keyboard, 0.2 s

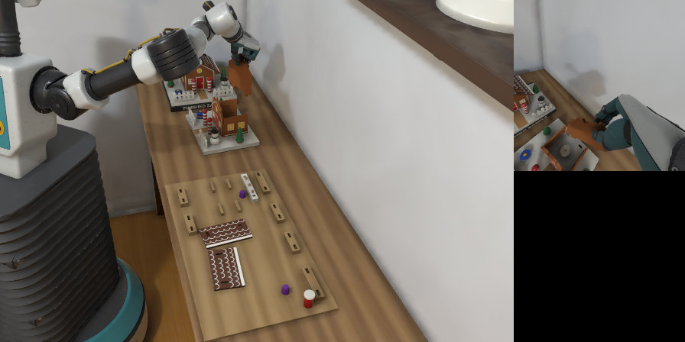R -31 678 1471, -14 96 22, 80 -3 60, 1, tips 14 39 124, 23 55 125, 6 55 125, -10 43 56, -22 42 51. Base. Camera 955, 2 60 80, 100 -3 0

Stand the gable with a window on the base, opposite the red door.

> d7 f25 w19 e8 x1
